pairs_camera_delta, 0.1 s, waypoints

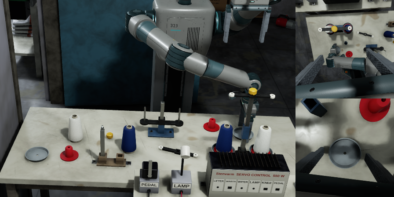R 444 154 2050, -4 86 51, 1 -51 86, 123. L 362 -225 1667, -4 86 51, -100 1 -10, 128. Base. Camera 1169, 4 -86 -50

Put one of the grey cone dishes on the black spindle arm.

R: position x=-1 y=+6 z=+3 rotation rx=-0.3 ry=+0.0 rz=-0.1 | L: position x=+0 y=+0 z=+0 rotation rx=-0.1 ry=+0.0 rz=-0.1 | base forward=+0 left=+0 turn_left=+0.0
